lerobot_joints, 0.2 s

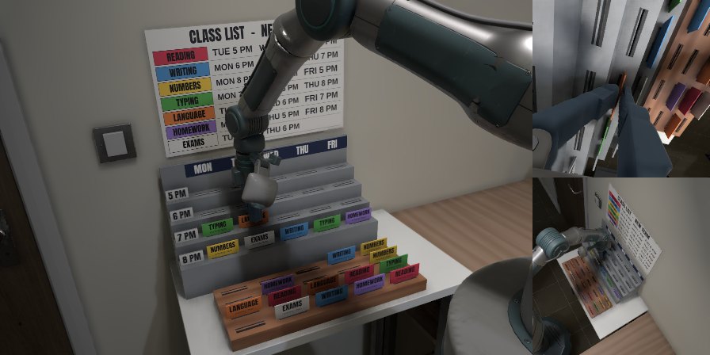R joints -4 62 71 -2 44 -75, 719 47 121, 4 -2 -100, -98 17 -5, 7. Torso joints 383. Camera -74 431 591, 81 -43 -39, -49 -87 -7
{"j1.pos": -4.3, "j2.pos": 61.7, "j3.pos": 71.4, "j4.pos": -1.7, "j5.pos": 44.4, "j6.pos": -74.6, "grip.pos": 7, "t1.pos": 383.1}

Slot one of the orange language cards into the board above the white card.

{"j1.pos": -4.3, "j2.pos": 60.3, "j3.pos": 71.9, "j4.pos": -1.5, "j5.pos": 45.2, "j6.pos": -74.9, "grip.pos": 10, "t1.pos": 383.0}
